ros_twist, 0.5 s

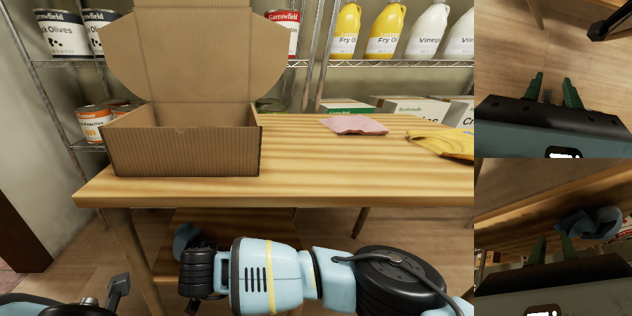R 644 63 507, 64 -5 -77, 9 100 0, 29. L 399 154 581, 18 0 -98, -1 -100 0, 40. Base. Head 0 28. Camera 307 0 1017, 88 0 -47, 0 -100 0

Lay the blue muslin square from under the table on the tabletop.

right_twist: {linear: {x: 0.035, y: 0.021, z: -0.021}, angular: {x: 0.02, y: 0.08, z: 0.03}}
right_gripper: {position: 0.029}
left_twist: {linear: {x: 0.000, y: 0.000, z: 0.000}, angular: {x: 0.00, y: 0.00, z: 0.00}}
left_gripper: {position: 0.040}
cmd_vel: {linear: {x: 0.000, y: 0.000}, angular: {z: 0.000}}
head: {pan: 0.00, tilt: 0.00}
